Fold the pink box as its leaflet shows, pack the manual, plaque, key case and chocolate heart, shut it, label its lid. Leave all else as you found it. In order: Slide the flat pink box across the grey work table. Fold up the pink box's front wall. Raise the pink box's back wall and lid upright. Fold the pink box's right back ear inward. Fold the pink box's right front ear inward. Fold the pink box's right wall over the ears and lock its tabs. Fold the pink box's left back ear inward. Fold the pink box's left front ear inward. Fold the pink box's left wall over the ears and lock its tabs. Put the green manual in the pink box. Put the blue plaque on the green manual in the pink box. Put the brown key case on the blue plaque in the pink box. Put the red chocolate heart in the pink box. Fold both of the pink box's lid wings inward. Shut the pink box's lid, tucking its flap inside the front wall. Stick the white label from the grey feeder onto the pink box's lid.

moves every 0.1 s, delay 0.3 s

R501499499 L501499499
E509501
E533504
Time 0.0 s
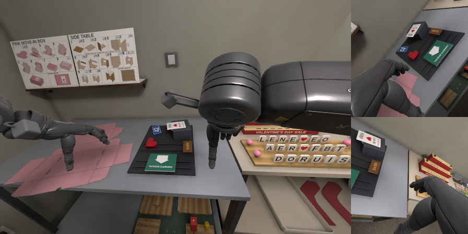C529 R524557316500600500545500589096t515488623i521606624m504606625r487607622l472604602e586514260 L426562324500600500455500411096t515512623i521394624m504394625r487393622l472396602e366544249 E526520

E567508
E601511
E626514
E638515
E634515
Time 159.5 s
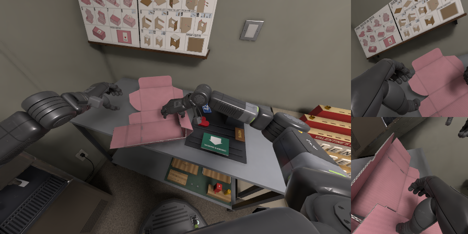C547 R497614364496595532400495505080t514499624i521594626m504595625r488595621l473596607e590578315 L436578350526587541499543410050t515486624i521420625m504420625r487420622l472418610e368569252 E488544

R484500497489516502500 L481524509495517508500
R484500497488517502500t502501501 L482525510495518508500
R484501497488517502500e482500507 L483525511496518509500
R485509497490514501500t502502500 L483526515499518508500
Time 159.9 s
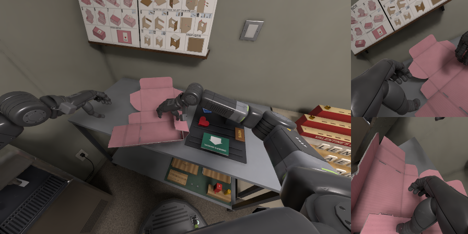C547 R491614363501599517404496528081t514498624i521594626m504595625r488595621l473596607e583579319 L423587349524593527478533408050t515486624i521420625m504420625r487420622l472418610e367566248 E488544

R488526499494510501500t502502500 L481527521502518507500
R491541500497505500500t502502500 L480527528506518504500
R495554500498502500500 L481526534510516501500
R502556501t497494500 L486520531511512500500
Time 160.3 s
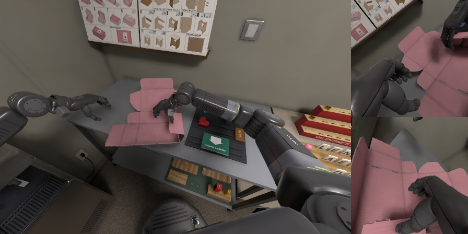C547 R484616362500600502412499548080t515500625i521594626m504595625r488595621l473596607e576580321 L415598355520596518453526415050t515486624i521420625m504420625r487420622l472418610e370570255 E488544

R503500502500500500500t498500500i500498500m500498500r500498500l500498501 L507494494497496501500
Rt498497500
hold
Rt497500500
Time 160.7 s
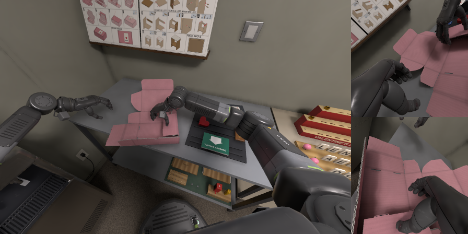C547 R481620363502600500414502551076t517503624i521594626m504595625r488595621l473596607e573581322 L409607367523594524438534429050t515486624i521420625m504420625r487420622l472418610e375576263 E488544

hold
L500499499
R502501500t498500500
hold
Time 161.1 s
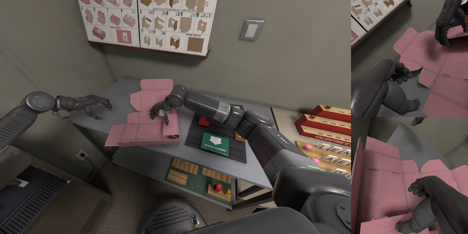C547 R480619363501600500414501551077t516501624i521592625m504593625r488593621l473594608e572581321 L412603361520596520443528422050t515486624i521420625m504420625r487420622l472418610e372573259 E488544

R502500499
R502500499
Rt498502500
hold
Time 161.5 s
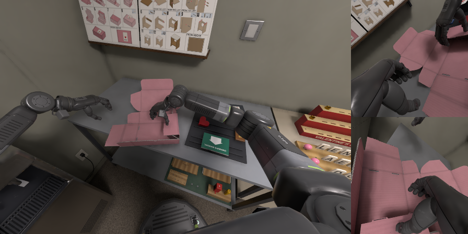C547 R480619363501600500414501551078t515500624i521592625m504593625r488593621l473594608e573581321 L412603360520596520443528422050t515486624i521420625m504420625r487420622l472418610e372573258 E488544

Rt499503501
R503499500501499501500t499497501i500505500m500505501r500504500l499504498
R505494499501498501500t500491500i500508501m500510501r500508500l499508496
R507489499501497501500t500486497i500512499m500513500r500510500l499510495
R508486498501497500500t501487496i500509499
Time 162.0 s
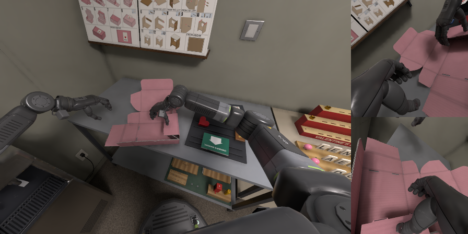C547 R480619362500600500414500551078t514500624i521592625m504593625r488594621l473594608e573581321 L412603360520596520443528422050t515486624i521420625m504420625r487420622l472418610e372573258 E488544

R509483498501496500500t502491496r500506500 L501498499
R510481498502495500500t502496499l500503498
R512478498502494500500t501502501
R514477497502493500500t502504502
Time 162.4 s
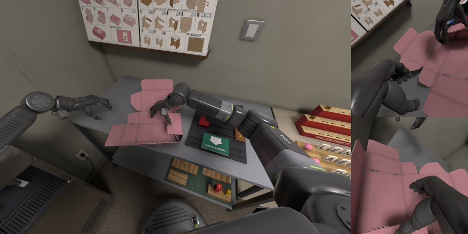C547 R482615362500600501412500548096t514486622i521605625m504606625r488604621l472602603e575579321 L412603360520596519443528422050t515486624i521420625m504420625r487420622l472418610e372573258 E488544

R517475496503491500500t500504502
R522476494504488499500
R527479492504486499500
R533486488504484499500
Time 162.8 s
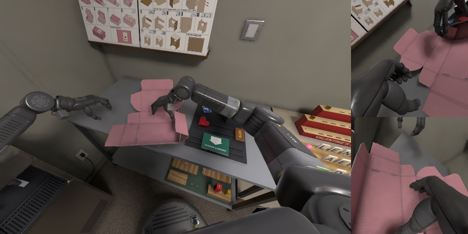C547 R486607361500600504408499540096t516486622i521604625m504606625r488607621l473602604e580575321 L411603360520596520443528422050t515486624i521420625m504420625r487420622l472418610e372573258 E488544

R536491486504483499500
R538494484505483499500
R532495486504485499500e527494486
R519497491502491499500
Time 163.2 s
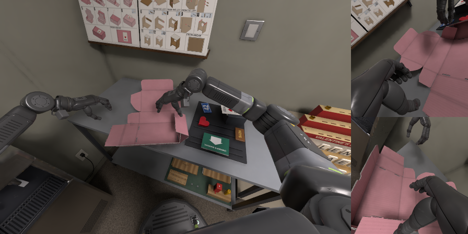C547 R497600358500600510402498521096t515487623i521604625m504606625r488607621l473602604e590572317 L411603360520596520443528422050t515486624i521420625m504420625r487420622l472418610e372573258 E488544

hold
hold
R500500500
Rt500504501i500498500m500498500r500498500l499498501 Lt500502500i500499500m500498500r500498500l500498500
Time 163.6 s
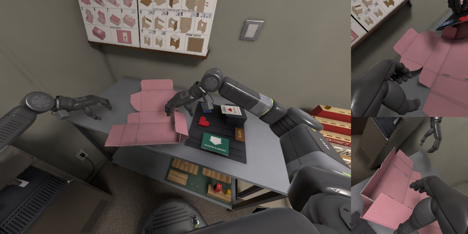C547 R507599354499599515400498505096t515487623i521604625m504606625r488607621l473602604e597571314 L411603360520596520443528422050t515486624i521420625m504420625r487420622l472418610e371573258 E488544

R505499503496504503500t500509502i500493501m500493500r500492500l500493503 Lt500507500i500493500m500493500r500493500l500493500
R510499509491510506500t500514501i500489500m500488500r500487500l500489505 Lt500513500i500487500m500488500r500487500l500491499
R513499513488514508500t500513501i500493499m500488500r500488500l500488503 Lt500513500i500487500m500487500r500487500l500491498
R514499514487515509500i500496498m500488500r500488500l499489501 L502499499l500493497
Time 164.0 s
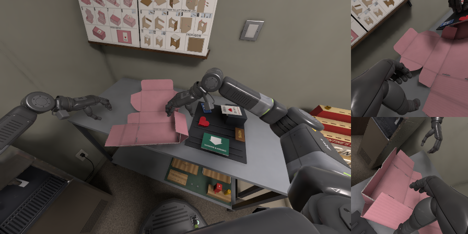C547 R507599354499599514400499505096t515489623i521602626m504605625r488606621l473599605e598571313 L411603360520596519443528422052t515486624i521420625m504420625r487419622l472417610e372573258 E488544

R514499514487514509500i500494499m500488500r500487500l499495500 L518501496498503502500m500496500l500495498
R513499513487514509500t500502498i500489500m500488500r500488500l500497500 L538504492496507505500
R513499513487514509500t500507499i500489500m500495500r500495500l500499500 L553506489495509507500
R514499513487515509500t500510500i500495500m500495500r500497500 L555506488495509508500
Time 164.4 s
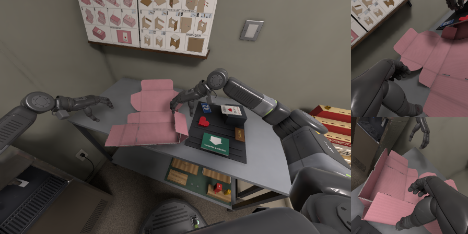C547 R511599358491600501403491521073t515504626i521592626m504592625r488592621l473585609e600572311 L411603360520596520443528422078t515499624i521407625m504407625r487406622l472407608e372573258 E488544

R514500513487515508500t500501500m500499500 L556506488494509508500
R514500512487514508500t500512499i500493499m500493499r500498500 L555506488494509508500e515497527
R513500513487514509500t500502500i500498500m500498500 L554508489495509507500
R513500513488514509500t500509499i500495500m500497500 L552510490495509507500
